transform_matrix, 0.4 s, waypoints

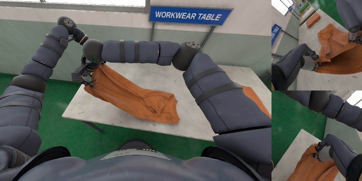R 411 241 293, 0 0 -100, 23 97 0, 3, tips 15 33 125, 22 50 125, 4 51 127, -13 48 121, -28 49 110. L 588 215 294, 0 0 -100, 7 100 0, 1, tips 14 -36 125, 20 -52 126, 3 -52 126, -12 -47 122, -28 -49 110. Base. Head 0 55. Camera 122 0 662, 57 0 -82, 0 -100 0
right matrix: -0.973 0.231 -0.005 0.411 0.231 0.973 -0.004 0.241 0.004 -0.005 -1.000 0.293; gripper: 0.003; thumb: 0.015 0.033 0.125; index: 0.022 0.050 0.125; middle: 0.004 0.051 0.127; ring: -0.013 0.048 0.121; little: -0.028 0.049 0.110
left matrix: -0.997 0.071 0.001 0.588 0.071 0.997 -0.004 0.215 -0.001 -0.004 -1.000 0.294; gripper: 0.001; thumb: 0.014 -0.036 0.125; index: 0.020 -0.052 0.126; middle: 0.003 -0.052 0.126; ring: -0.012 -0.047 0.122; little: -0.028 -0.049 0.110
base: 0.000 0.000 0.000
head: 0.001 0.961

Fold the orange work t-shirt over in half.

right matrix: -0.973 0.231 -0.005 0.410 0.231 0.973 0.005 0.238 0.006 0.003 -1.000 0.321; gripper: 0.000; thumb: 0.017 0.056 0.117; index: 0.020 0.042 0.121; middle: 0.005 0.041 0.122; ring: -0.013 0.047 0.121; little: -0.028 0.050 0.109
left matrix: -0.998 0.062 0.001 0.587 0.062 0.998 -0.004 0.211 -0.001 -0.004 -1.000 0.321; gripper: 0.000; thumb: 0.016 -0.055 0.118; index: 0.020 -0.040 0.122; middle: 0.004 -0.046 0.123; little: -0.028 -0.050 0.110
head: -0.001 0.960
